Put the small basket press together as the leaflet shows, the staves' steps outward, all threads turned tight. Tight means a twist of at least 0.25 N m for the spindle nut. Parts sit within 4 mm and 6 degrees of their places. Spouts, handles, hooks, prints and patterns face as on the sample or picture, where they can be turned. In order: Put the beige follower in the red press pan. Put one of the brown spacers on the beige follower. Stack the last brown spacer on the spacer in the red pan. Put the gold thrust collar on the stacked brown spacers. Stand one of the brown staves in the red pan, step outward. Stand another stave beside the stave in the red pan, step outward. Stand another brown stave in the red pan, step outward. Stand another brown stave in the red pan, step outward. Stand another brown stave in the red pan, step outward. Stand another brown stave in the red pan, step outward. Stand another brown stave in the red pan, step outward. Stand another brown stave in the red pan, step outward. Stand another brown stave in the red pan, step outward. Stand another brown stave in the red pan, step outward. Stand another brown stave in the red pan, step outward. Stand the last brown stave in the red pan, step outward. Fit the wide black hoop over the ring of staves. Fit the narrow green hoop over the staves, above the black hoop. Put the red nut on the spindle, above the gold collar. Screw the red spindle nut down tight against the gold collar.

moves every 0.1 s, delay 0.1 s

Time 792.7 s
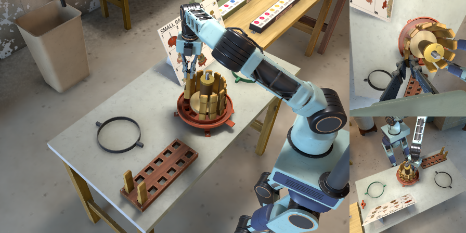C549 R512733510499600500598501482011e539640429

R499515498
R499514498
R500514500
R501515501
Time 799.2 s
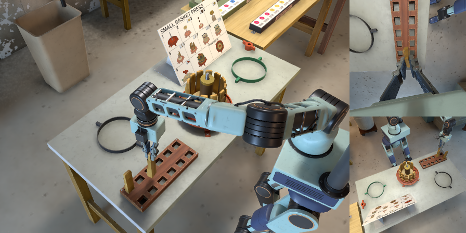C549 R481738419499600499592500460011e552643374

R523495556501484500500e494486525
R524495557500485500500e494485529
R524495557500485500500e493487531
R524496557501484500500e493489533
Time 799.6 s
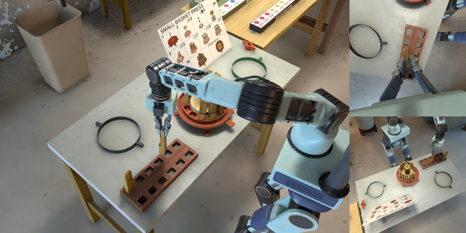C549 R491735445499600499598501483011e549637387

R524496557501484499500e494490534
R524495557501484499500e494492537
R523494557500484500500e495493538
R524495557500485500500e496495539
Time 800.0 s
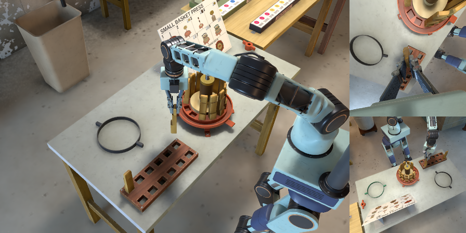C549 R500733470500600500600500507011e546633403

R524496556501485500500e497496539
R522495553501485500500e498498538
R518496543500488500500e499499532
R512498530500492500500e500500522
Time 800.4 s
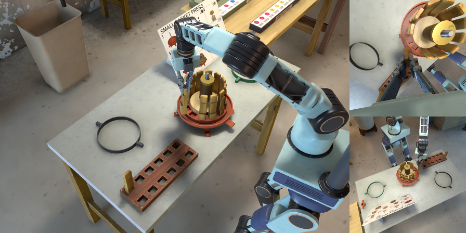C549 R510732494500600500596500528011e544632420

R506499516501496500500e500500511
R502499506501498500500e500500502
hold
hold
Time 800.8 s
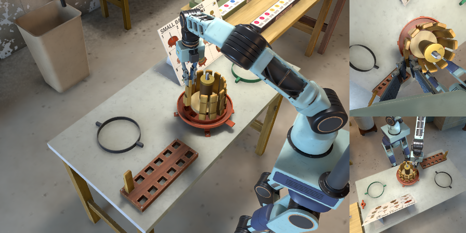C549 R512731500499600500594501534011e544632423

hold
R500504499
R501509499
R501513499
R501515499500501501500
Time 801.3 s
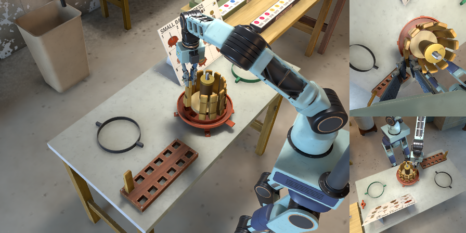C549 R513734500500600500594500534011e543633423

R500514499
R500513500
R500514500
R500515499
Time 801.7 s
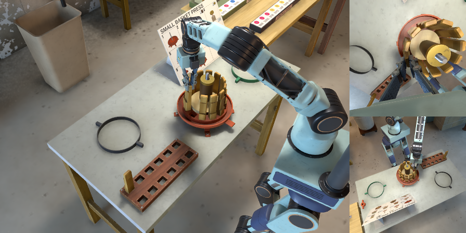C549 R513740500499600500594501533011e542635424

R500509500
hold
R500500500
hold
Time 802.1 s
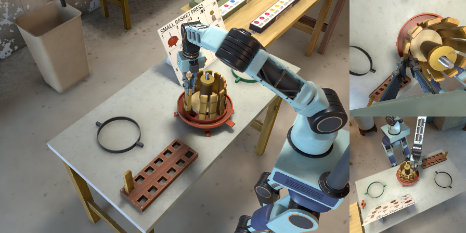C549 R513743500499600500594501533011e541636425

R500500500500500500519
hold
hold
hold
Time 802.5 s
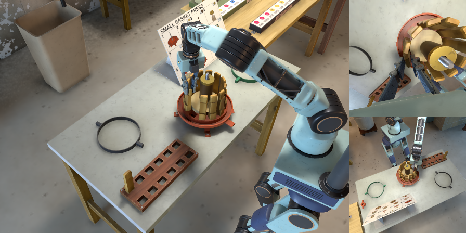C549 R513743500499600500594501533030e541636425

R500499500
R500496500
R500491500e501499496
R500485500
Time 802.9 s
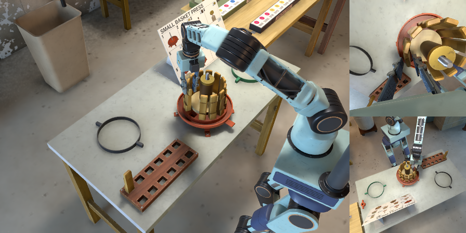C549 R513741500499600500594501533030e542635424

R499481498500501500500
R494480493500503500500
R487483485500505500500
R476489472500510500500
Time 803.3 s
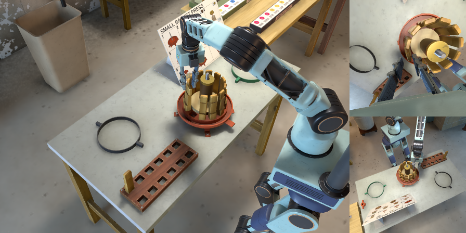C549 R510733496498600500596502529030e544632420

R468495463500516500500e495507471
R463501457500517499500e492513469
R460504455500516500500e492515470
R461506455500516500500
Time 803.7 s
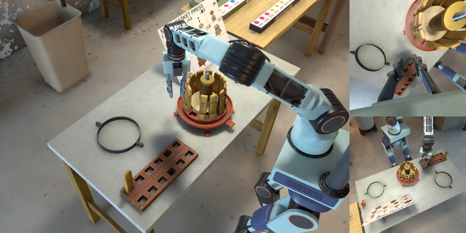C549 R495733478499600501600501506030e542637407

R462506454499515500500
R464507453499515500500
R466507451500515501500e497516474
R468507449500515501500e498517472
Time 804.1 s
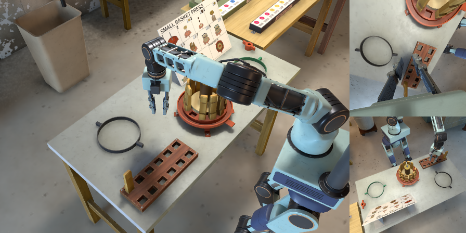C549 R480736457499600500599501483030e540644396

R470506449500514501500e499515476
R472506448499515501500e500514478
R475506446499515500500e501515478
R476507445500515500500e501516478
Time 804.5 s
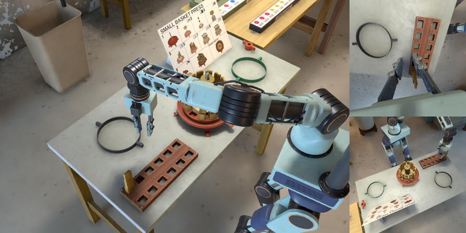C549 R468738434499600500592500462030e540651386

R477508446500516501500e502516480
R478509446499517501500e501517483
R480511450499517501500e499518486
R485515461499513501500e497517490
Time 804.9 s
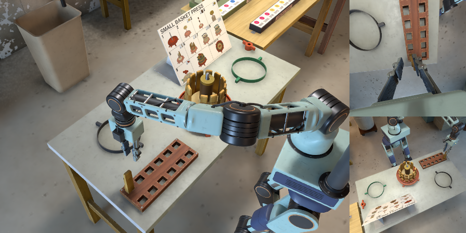C549 R459742410499600500580501441030e540659378

R490518474499508500500
R495520488
R498521497
R500518500500500501500
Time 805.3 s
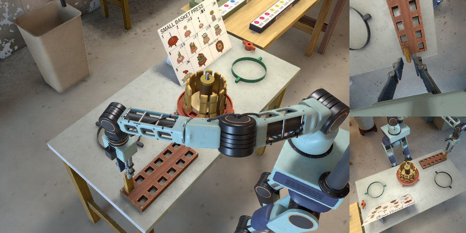C549 R456751403500600499576500435030e539664376

R500512501
R500506500
hold
hold
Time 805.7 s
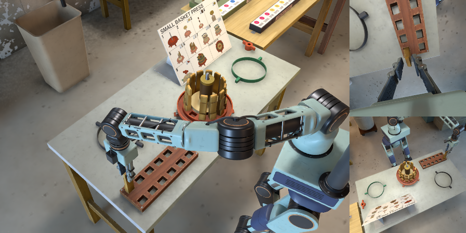C549 R456754403499600500576501435030e539666376

hold
R500500500500500500470
hold
hold
hold
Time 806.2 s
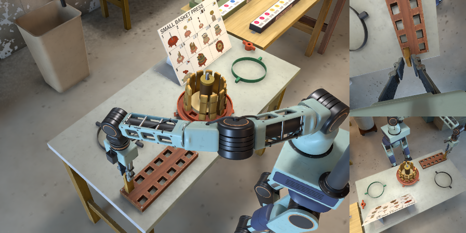C549 R456754403499600500576501435013e539666376

hold
hold
R500497500
R500491500
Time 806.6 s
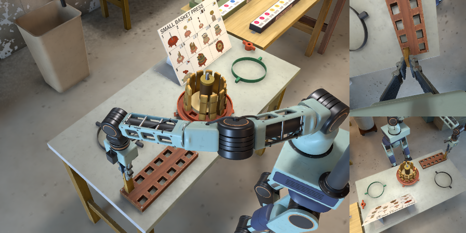C549 R456754403499600500576500435011e539666376

R500484500
R500478500
R503476506500498500500
R509477515500494500500e505486501
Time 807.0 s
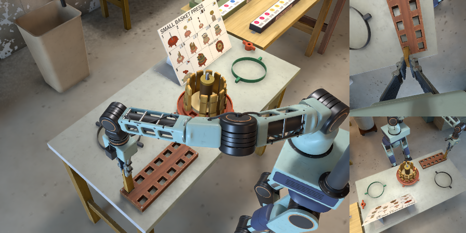C549 R457745404499600500577501436011e540661377

R519481528500486499500e507481502
R528484539500477499500e509475505
R534488547500471499500e509472509
R538491551500469499500e509472513
